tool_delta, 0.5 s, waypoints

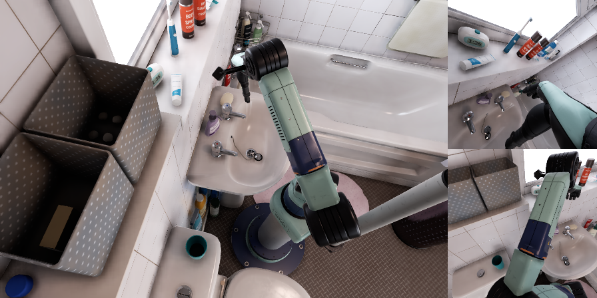R 86 632 570, 9 99 5, -29 -2 96, 96, tips 15 -12 123, 21 106 124, 4 106 125, -13 107 122, -28 104 102. Camera 1880, 5 88 48, 100 -5 0

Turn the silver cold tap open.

R500524540500501500474t500518502i500481501m500482500r500482500l501488505
